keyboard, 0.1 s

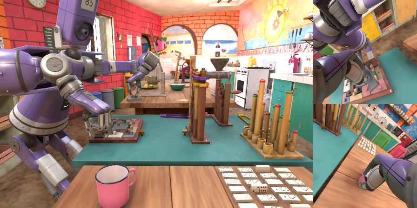R -176 216 540, 0 100 0, 99 0 -15, 14, tips 15 26 124, 15 67 126, 6 43 74, -10 40 66. L -130 193 1078, 1 100 1, 99 -1 10, 2, tips 15 -34 124, 16 -58 125, 6 -45 63, -10 -43 55. Base. Camera 1128, 0 22 97, 100 1 0

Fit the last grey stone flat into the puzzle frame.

R> x1 L> a14 f21 e4 x2
